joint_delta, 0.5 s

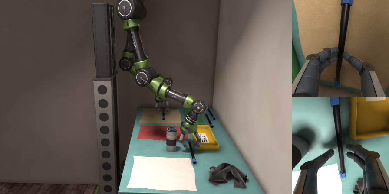R joints 24 8 65 -12 -102 -23, 421 -385 836, 16 0 -99, 99 0 16, 30, tips 0 -24 145, 12 23 147, -12 23 147. L joints -8 -19 92 4 -102 7, 276 192 831, 17 0 -99, -99 0 -17, 8, tips 0 13 145, 12 -12 146, -12 -13 146. Torso joints 826. Base. Camera 242 -1634 1491, -5 96 -28, 100 5 -1

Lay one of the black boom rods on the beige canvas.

R500510460501529506501t500500500i500500499m500500499 L500504485501512499492t500481491i500519491m500518491 B500500500
